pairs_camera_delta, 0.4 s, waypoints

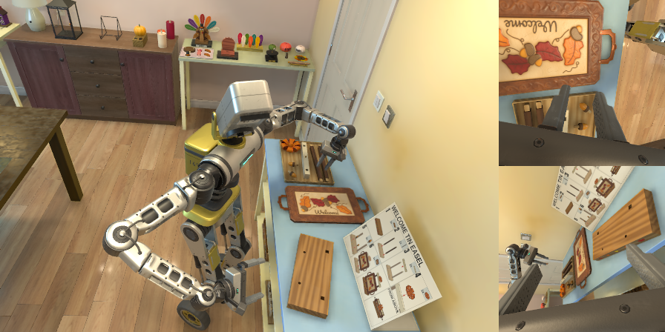R 34 365 1065, 80 -6 60, -3 99 15, 110. L 346 -1 1554, -36 70 61, -92 -39 -9, 31. Base. Camera 1233, 10 -75 -66

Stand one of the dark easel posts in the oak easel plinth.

R: position x=+5 y=+66 z=+44 rotation rx=+14.0 ry=+12.5 rz=+16.2 | L: position x=+35 y=-6 z=+143 rotation rx=+18.3 ry=+4.1 rz=-8.5 | base forward=+0 left=+0 turn_left=+0.0
